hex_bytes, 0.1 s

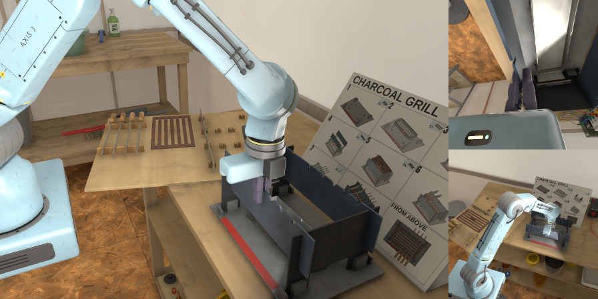R 71 380 537, 0 100 -1, 90 0 44, 3. Base. Camera 510, 0 47 88, 100 -1 0

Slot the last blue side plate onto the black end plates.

8027FC824800800800FFF800800800
